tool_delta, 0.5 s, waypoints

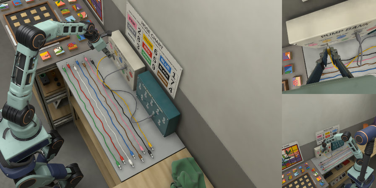R -103 1400 1214, 36 91 21, 50 0 -87, 14. Base. Camera 1543, 5 83 56, 100 -6 0

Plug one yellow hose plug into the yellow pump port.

R505501502500500500486 B500500500
